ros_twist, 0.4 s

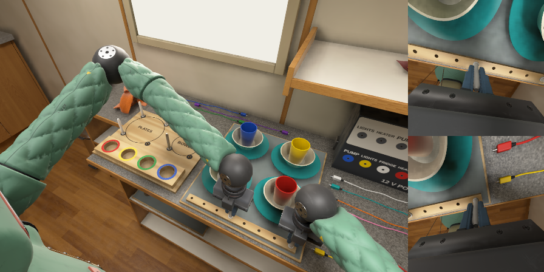R 503 -406 66, 0 0 -100, 0 -100 0, 11. L 504 -207 65, 0 0 -100, 0 -100 0, 11. Base. Camera 137 -334 765, 62 37 -69, 49 -87 -3

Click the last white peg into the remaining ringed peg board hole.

right_twist: {linear: {x: 0.004, y: 0.002, z: 0.044}, angular: {x: 0.00, y: 0.00, z: 0.00}}
right_gripper: {position: 0.000}
left_twist: {linear: {x: 0.001, y: 0.003, z: 0.035}, angular: {x: 0.00, y: 0.00, z: 0.00}}
left_gripper: {position: 0.000}
cmd_vel: {linear: {x: 0.000, y: 0.000}, angular: {z: 0.000}}
